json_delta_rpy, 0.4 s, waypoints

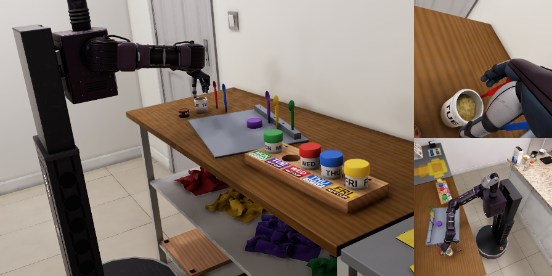R 540 177 87, 0 0 -100, 85 53 0, 72, tips 13 -3 104, 20 82 105, 5 81 105, -9 34 55, -18 33 50. Base. Camera -276 -1503 549, 42 84 -34, 88 -47 -9

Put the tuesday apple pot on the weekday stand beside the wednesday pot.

{"arm": {"position": {"x": -1.1, "y": 0.3, "z": -27.2}, "grip": 0.66, "thumb": {"thumb_x": 0.2, "thumb_y": 9.2, "thumb_z": 0.1}, "index": {"index_x": 0.0, "index_y": -12.3, "index_z": 0.0}, "middle": {"middle_x": 0.0, "middle_y": -9.1, "middle_z": 0.0}, "little": {"little_x": 0.3, "little_y": 0.0, "little_z": -0.1}}, "base": {"forward": 0.0, "left": -0.2, "turn_left": 0.0}}
